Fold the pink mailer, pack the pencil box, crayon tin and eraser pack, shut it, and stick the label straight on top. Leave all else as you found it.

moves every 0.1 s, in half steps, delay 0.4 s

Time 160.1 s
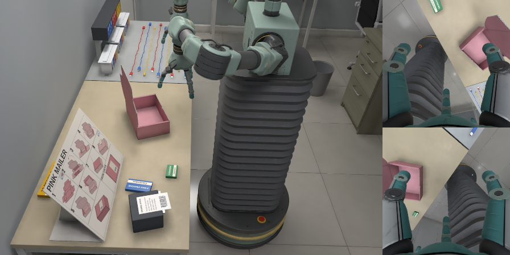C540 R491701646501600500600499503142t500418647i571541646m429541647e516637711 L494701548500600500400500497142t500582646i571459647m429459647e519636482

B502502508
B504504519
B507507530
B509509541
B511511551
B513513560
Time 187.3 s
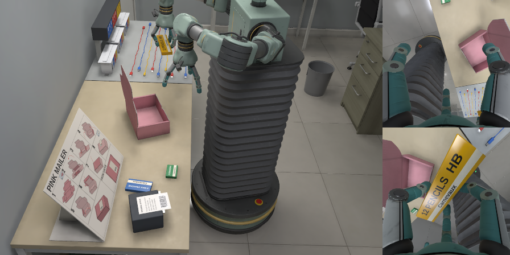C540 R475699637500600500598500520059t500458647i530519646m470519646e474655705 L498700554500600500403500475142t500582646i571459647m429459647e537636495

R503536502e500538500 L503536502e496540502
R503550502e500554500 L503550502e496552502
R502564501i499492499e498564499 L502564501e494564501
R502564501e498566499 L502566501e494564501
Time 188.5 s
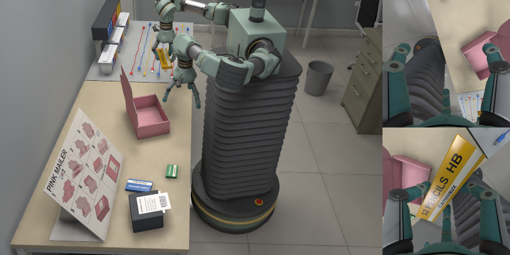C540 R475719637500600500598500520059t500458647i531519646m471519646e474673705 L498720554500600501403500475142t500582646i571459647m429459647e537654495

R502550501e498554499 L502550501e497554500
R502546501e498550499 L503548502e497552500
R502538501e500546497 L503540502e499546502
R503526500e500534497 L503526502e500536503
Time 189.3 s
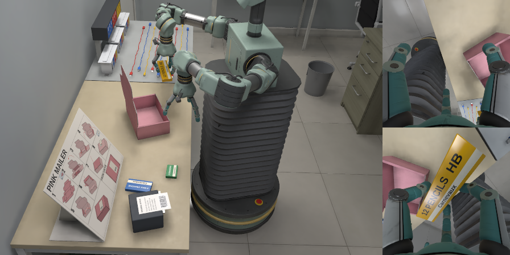C540 R475736637500600500598500520059t500458647i531519646m471519646e474692705 L498737554500600501403500475142t500582646i571459647m429459647e537673495

hold
hold
R483516455500496500500
R465534408500490500500
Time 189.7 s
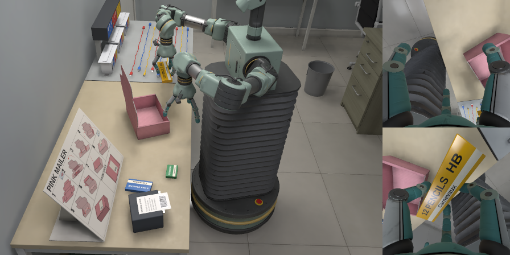C540 R475737636500600500598500520059t500458647i531519646m471519646e474692705 L498737553500600501403500475142t500582646i571459647m429459647e537673495

R449550366500486500500
R444554356500486500500
R443554354499486502500
R445556358499486502500
R450572372499486502500
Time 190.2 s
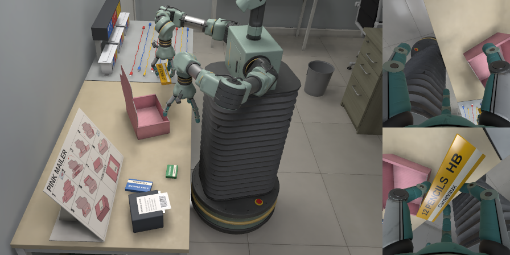C540 R473739631500600500597500522059t500458647i531519646m471519646e472693700 L498737554500600500403500475142t500582646i571459647m429459647e537673495

R457592392499488502500
R472622430
R486638465e509600460
R497620490
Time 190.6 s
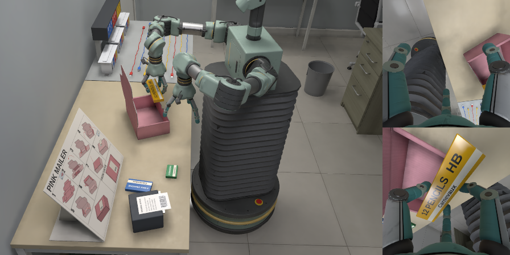C540 R463748607501600500595499530059t500458647i531519646m471519646e469697677 L498738553500600501403500475142t500582646i571459647m429459647e537673495

R502586501 L502498504
R502548501
R503528502
R502514501
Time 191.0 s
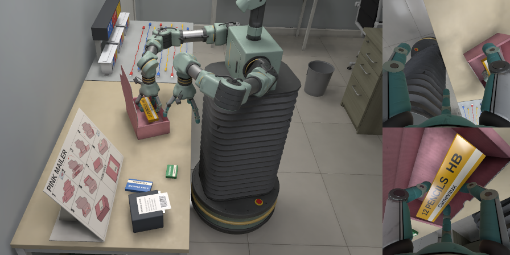C540 R457766593501600501594499535059t500458647i531519646m471519646e470707662 L498738553500600501403500475142t500582646i571459647m429459647e537673495

hold
hold
Rt500510498i499495499m502495499 L474508461500478500500t500494500i496502500m503502500
Rt500503500i500498500m501498500 L446518421500458500500t500487500i490506500m510506500
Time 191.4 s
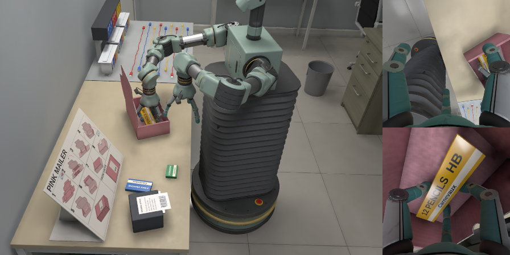C540 R457778593500600500594500535059t500458647i531519646m471519646e471716662 L498738553500600501403500475142t500582646i571459647m429459647e537673495

R502498504t500499500i501500500m499500500 L424528383500438500500t500488500i490506500m510506500
Rt500498500i502501500m498501500 L420530372500434500500t500490500i491505499m509505499
R502496504t500497500i503501500m496501500 L418530371498432499500t500494500i497502499m503502499
R502494504t500496500i505502500m495502500 L417528373497432500500t500495500i496502500m504502500
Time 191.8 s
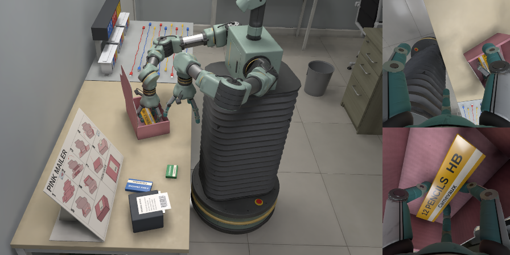C540 R457779593500600500594500535059t500458647i531519646m471519646e471717662 L498738553500600501403500474142t500581646i570460647m430460647e537674495

R502490504t500491499i512506500m487506500 L417528373497432500500t500504501i495503501m505503501
R502476501t500494500i510505501m489505501 L417528373499434502500t500494502i482511501m518510501
R502436501t500498500m492503501 L417530373499434502500t500498500i499501500m501501500
R502394501 L418530374497434500500t500489500i489506500m511506500
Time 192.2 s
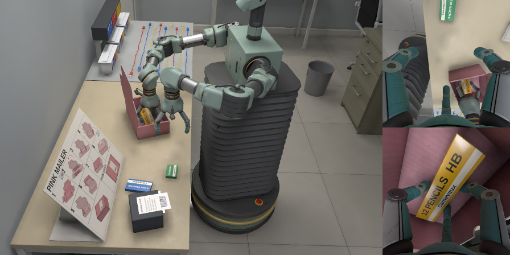C540 R457779593500600500594500535063t500455647i532520646m469520646e471717662 L484743533500600501419501442117t500566647i558467646m442467647e541679491

R501360508500498500500t500502500i501500500 L417534376497434500500t500501499i508495499m493496499
R504352522500494500500t500501500 L423544385497436500500t500503499
R504366555500488500500 L440576412499452502500
R505388588500482500500 L463602446499468502500
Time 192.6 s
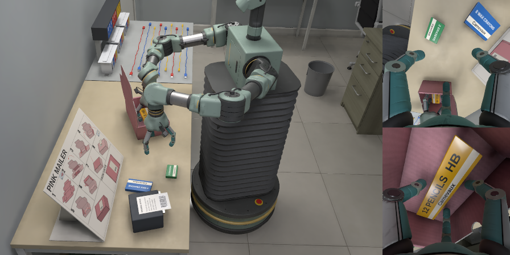C540 R457773593500600500594500535084t500449647i543525647m457525647e470711662 L468749509500600501451501413101t500562648i549472647m451472647e536685492

R509416620500476500500e498452608 L482588477
R510438636500472500500e504468627 L494550495
R512452647500470500500
R511456649501470498500
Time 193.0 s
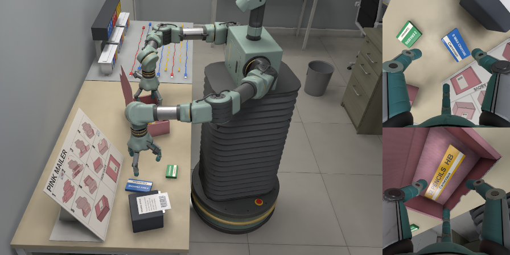C540 R457753595500600500593500538084t500450647i543525647m457525647e469699665 L457756491501600501480501402109t500563647i554469647m447469647e528690497

R511458644501470498500
R510462633501472498500
R507472596501480498500
R505482558500488500500 L502498504
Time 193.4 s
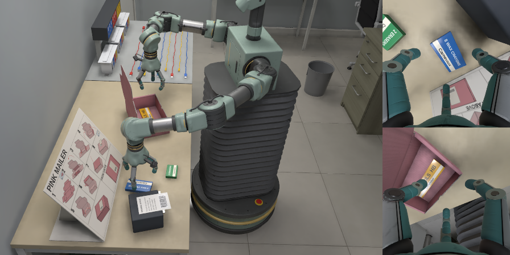C540 R459740619499600500585501553084t500450647i543525647m457525647e471690691 L455767488500600501486501401111t500564647i555468647m446469647e524697498

R502492524
hold
hold
hold
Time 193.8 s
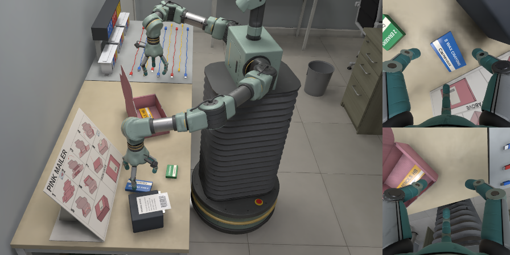C540 R460735638500600500577500564084t500450647i543525647m457525647e475686706 L455767488500600501486501401111t500564647i555468647m446469647e524697498

R503498502
hold
hold
hold
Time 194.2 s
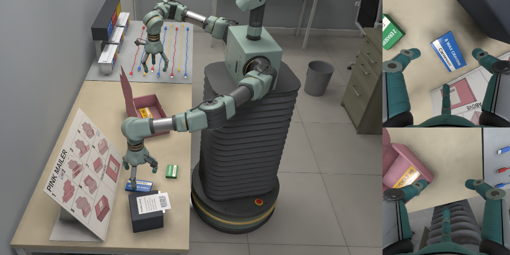C540 R460734640500600500576500565084t500450647i543525647m457525647e476686708 L455767488500600501486501401111t500564647i555468647m446469647e524697498

L503494502
hold
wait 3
L502530504t500492500i495503500m504502500
L504560505499502502500
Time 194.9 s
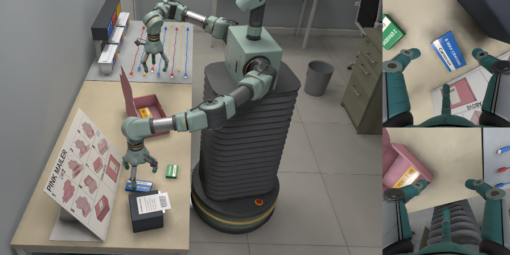C540 R460734640500600500576500565084t500450647i543525647m457525647e476686708 L455767488500600501486501401111t500564647i555468647m446469647e524697498

L504576505t500494500m504502500
L502564504t500499500i495503500m504503500
L503536502500500500500i495503500m504503500
Lt500499500i495503500m504503500
L503500502t500498500i495503500m505502500
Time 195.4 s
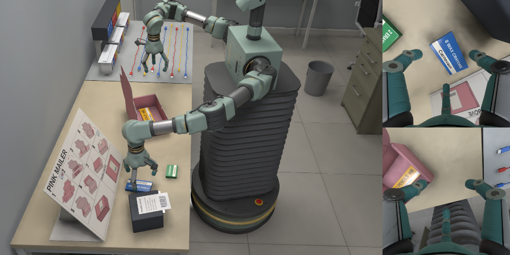C540 R460734641500600500576500565084t500450647i543525647m457525647e476686708 L455773489500600500485500401101t500557647i551471646m449470647e524699498

Lt500497500i495503500m505502500
Lt500497500i495503500m505502500
Lt500497500i495502500m504503500
Lt500496500i496502500m504503500
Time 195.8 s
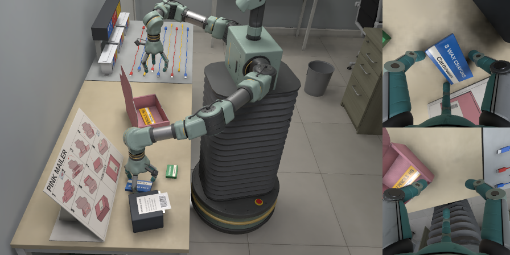C540 R460734640500600500576500565084t500450647i543525647m457525647e476686708 L455779489500600500485500401093t500556647i546474646m453473646e524704499

Lt500495500i496502500m504503500
Lt500495500i496503500m504502500
Lt500495500i496503500m504502500
Lt500499500i496503500m504502500
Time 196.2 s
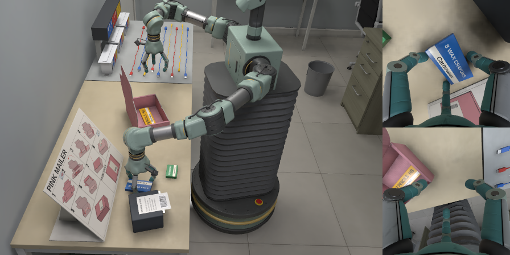C540 R460734641500600500576500565084t500450647i543525647m457525647e476686708 L455779489500600500485500401083t500552647i541476646m458476646e524704499

Lt500501500i501500500m504502500
Li501500500m504503500
Lm504503500
Lm504503500
Lm504503500
Lm500501500
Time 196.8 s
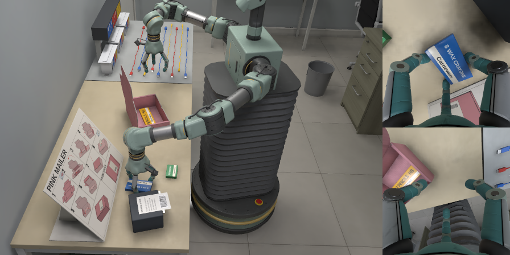C540 R460734641500600500576500565084t500450647i543525647m457525647e476686708 L455779489500600500485500401074t500549647i538478646m464479647e524704499

Lt500495499i495503499m504503499
Lt500491499i490506498m509505498
Lt500489499i487507498m512507497
L503468502i491506498m510507497
L503416502t500487498i493507498m509509497
L506368512500504500500m506509498
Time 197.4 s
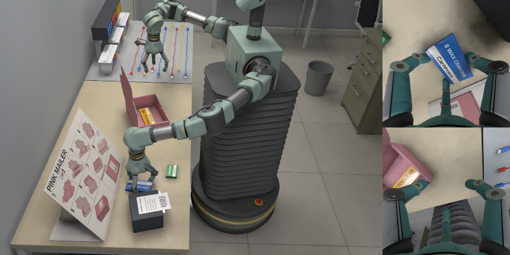C540 R460734641500600500576500565084t500450647i543525647m457525647e476686708 L455779489500600500485500401071t500548646i536479646m466480646e524704499

L515346531500508500500t500488498i493507498m508508498
R503496502500500500500 L532372565500518500500
L551418604500528500500e539440481
L566462634500536500500
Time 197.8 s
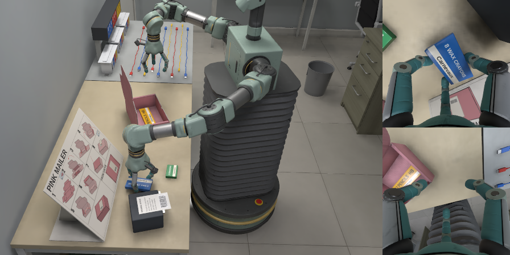C540 R460734640500600500576500565084t500450647i543525647m457525647e476686708 L455773489500600500485500401063t500548646i530480645m471480645e524702498

L572486649500540500500
L573496654500542500500
L572498656501542498500
L567496660501544498500
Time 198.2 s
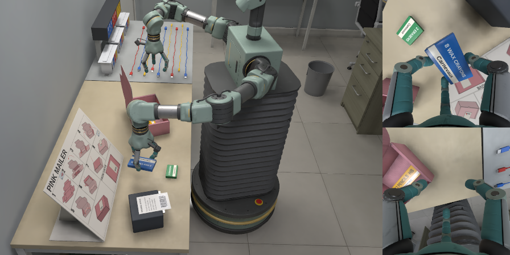C540 R460734640500600500576500565084t500450647i543525647m457525647e476686708 L461754502500600500472500404062t500548646i529481645m473480646e532687494

L557492663501544498500
L541486665500546500500m506509498
L522482667501546498500
L501478669501546498500
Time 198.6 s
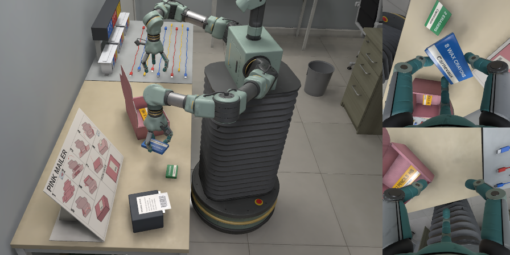C540 R460734640500600500576500565084t500450647i543525647m457525647e476686708 L472754524499600500453499412061t500548646i529481645m473480646e535686493

L482474667501544498500
L463480663500544500500e397478618
L444488655502546501500i495507498m505510497
L427510642502546501500
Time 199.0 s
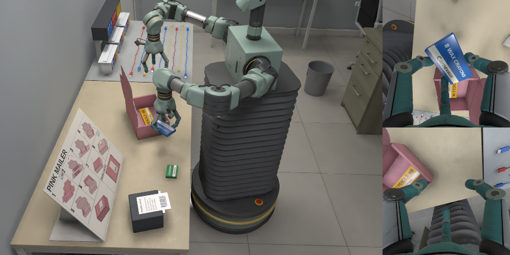C540 R460734640500600500576500565084t500450647i543525647m457525647e476686708 L478752551500600500432499427061t500548646i529481645m473480646e527683498

L409534622502544501500
L414572591500536500500
L437612556502524501500
R503498500 L467624525
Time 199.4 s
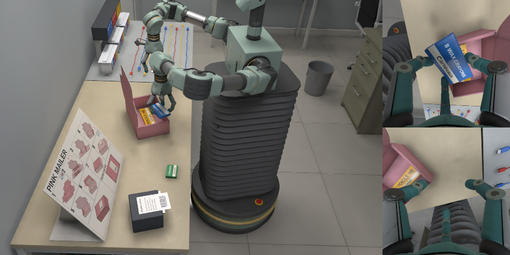C540 R460734641500600500576500565084t500450647i543525647m457525647e476686708 L471749577500600499415500447061t500548646i529481645m473481646e511680516

L491604506
L500566497i496507499
L502538497
L504522498
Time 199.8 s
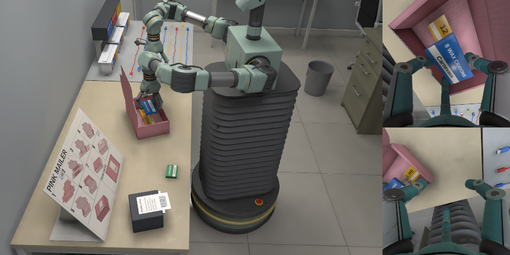C540 R460734641500600500576500565084t500450647i543525647m457525647e476686708 L458765593501600500406501465061t500548646i528481645m472481645e497690537

hold
hold
L501498498
hold
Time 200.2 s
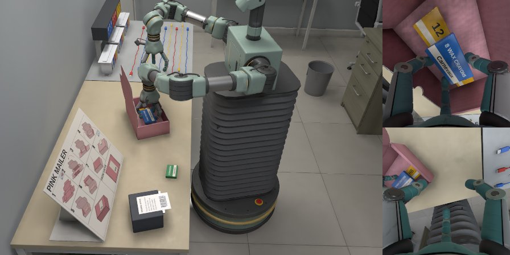C540 R460734641500600500576500565084t500450647i543525647m457525647e476686708 L457774593500600500406500465061t500548646i528481646m472481645e496696537

hold
hold
Li497508498m505510497
L502498497
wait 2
L502498497t500494499i498504499m502505499
Lt500499500i500499500m500500501
Lt500501500i501499500m499499500
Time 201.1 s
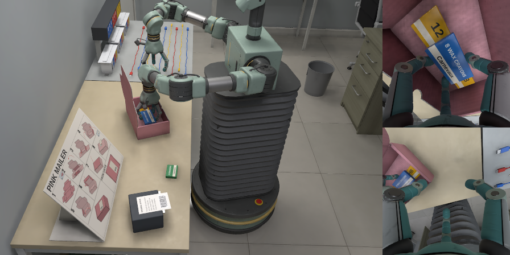C540 R460734641500600500576500565084t500450647i543525647m457525647e476686708 L457775593500600500406500465061t500548646i529481645m472481645e496697537

Lt500502500i503499500m498499500
Lt500503500i504499500m496499500
Lt500507500i512494500m488495500
L503496500i513494501m486494501
Lt500502500
Lt500497500m494498500
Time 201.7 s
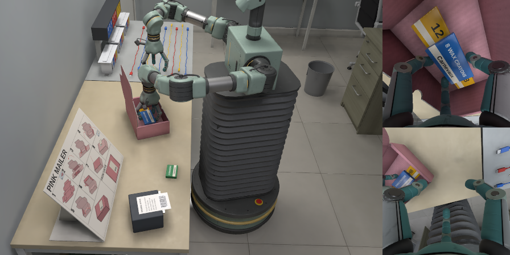C540 R460734641500600500576500565084t500450647i543525647m457525647e476686708 L457775593500600500406500465065t500551646i530480645m471480646e496697537

Lt500495500
Li501500500m498500500
Li501500500
L503496500
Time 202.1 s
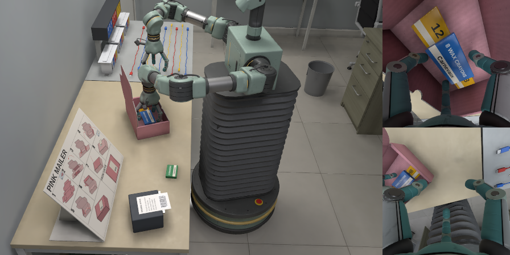C540 R460734641500600500576500565084t500450647i543525647m457525647e476686708 L457775593500600500406500465087t500557646i542475646m459475647e496697537

L503494500
L503490500
L503486500
L501458498
L502412497
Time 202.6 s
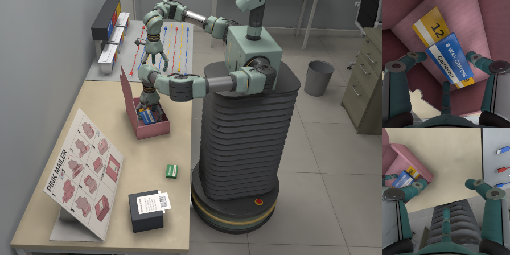C540 R460734641500600500576500565084t500450647i543525647m457525647e476686708 L457775593500600500406500465087t500552646i544474646m456474646e496697537

L509384477500492500500
L523386440500478500500
L537420401498462499500
L546456368500452500500
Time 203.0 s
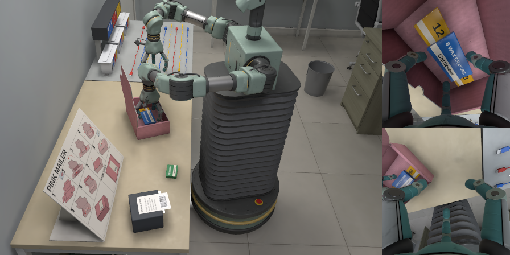C540 R460734641500600500576500565084t500450647i543525647m457525647e476686708 L457771593500600500406500465087t500552646i544474646m456474647e497695537

L551482354500446500500
L553496348500444500500
L555498350501442498500
L555498350500442497500
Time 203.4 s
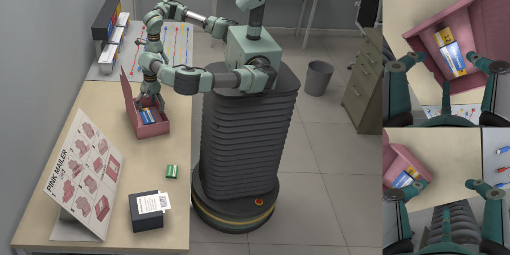C540 R460734641500600500576500565084t500450647i543525647m457525647e476686708 L461755583500600500412500453087t500552646i544474646m456474647e501684529

L555498350498442499500
L553498348498444499500
L552498350500444500500
L552498350500444500500
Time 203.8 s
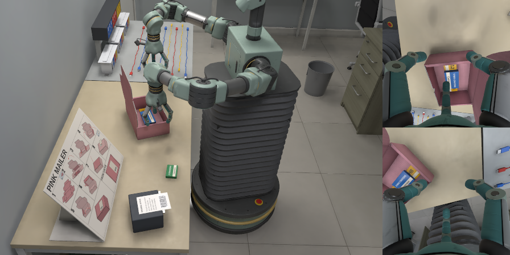C540 R460734641500600500576500565084t500450647i543525647m457525647e476686708 L469754558500600501431500427087t500552646i544474646m456474647e515684510

L554500351500442500500
L554506351498442499500e597514452
L544530374498450499500
L533568410498466499500
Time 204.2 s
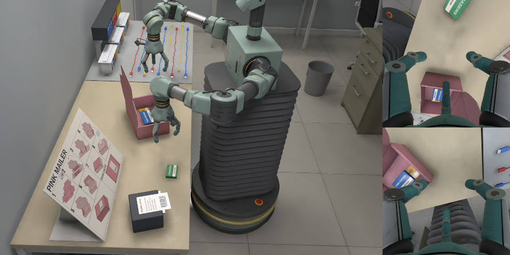C540 R460734641500600500576500565084t500450647i543525647m457525647e476686708 L477754533500600501458501409087t500552646i544474646m456474647e533686494

L518584451498480499500
L510568480
L502534494
hold
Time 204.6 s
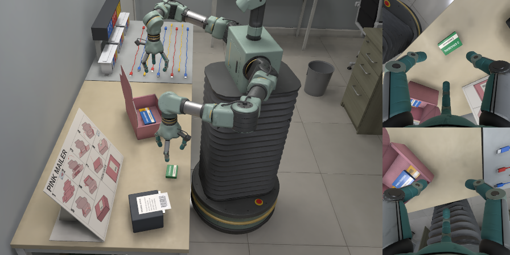C540 R460734640500600500576500565084t500450647i543525647m457525647e476686708 L486758508500600501490501400087t500552646i544474646m456474647e552690484

L503500502
hold
hold
hold
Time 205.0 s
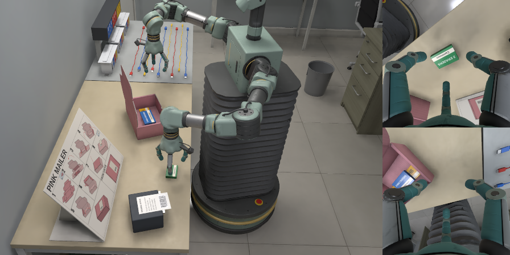C540 R460734640500600500576500565084t500450647i543525647m457525647e476686708 L487767505501600500494500400087t500552646i544474646m456474647e552694483

L500496503
hold
hold
L501494506
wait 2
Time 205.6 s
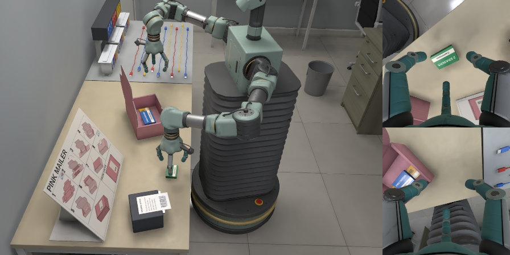C540 R460734640500600500576500565084t500450647i543525647m457525647e476686708 L487767505500600500494500400087t500552646i544474646m456474647e553695483

L500496503
hold
hold
L499530504t500495500i496503500m504503500
L499560504
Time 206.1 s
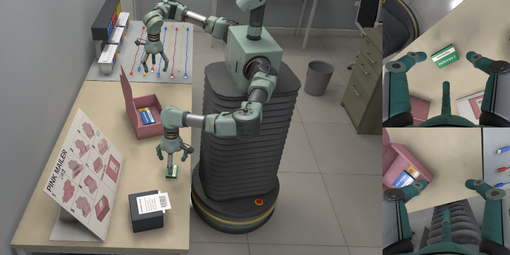C540 R460734640500600500576500565084t500450647i543525647m457525647e476686708 L487767506500600500494500400087t500552646i544474646m456474647e552695483

L499576504500502500500t500495500i496503500m504502500
L500562503t500495500i496503500m505502500
L500536503t500495500i496502500m504502500
Lt500495500i496502500m504503500
L503502502t500495500i496502500m504503500
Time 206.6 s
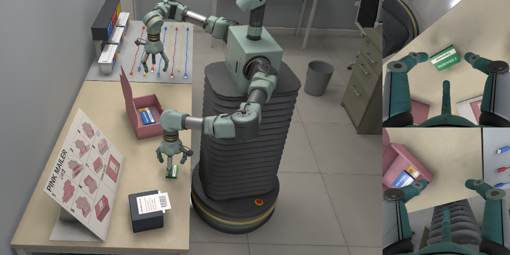C540 R460734641500600500576500565084t500450647i543525647m457525647e476686708 L486773506501600500494500400079t500548646i541476646m459476647e551696483

L503498502t500495500i496502500m504503500
Lt500495500i496502500m504502500
Lt500495500i496502500m504502500
Lt500495500i496502500m504502500
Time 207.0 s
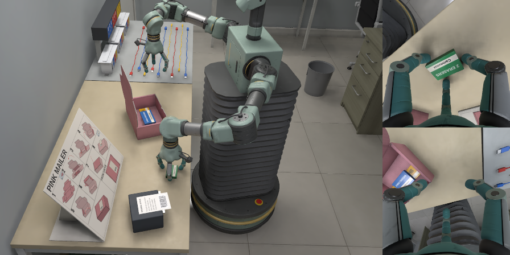C540 R460734640500600500576500565084t500450647i543525647m457525647e476686708 L486779506500600500493500400069t500542646i537479646m463479647e550700484

Lt500495500i496502500m504502500
Lt500495500i496503500m504502500
Lt500495500i496503500m504502500
Lt500495500i496503500m504502500
